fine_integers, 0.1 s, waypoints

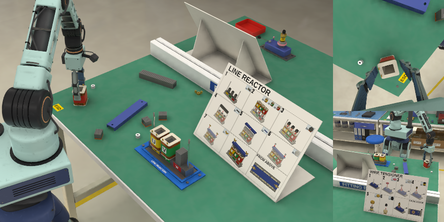R 301 483 60, 0 0 -100, -51 -86 0, 78. Base. Camera -105 -1092 1165, 36 71 -61, 89 -45 0
30128,48285,5989,-30292,8310,62,7756,0,0,0

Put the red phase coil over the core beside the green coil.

30110,48345,6078,-30309,8312,-72,4157,0,1,0
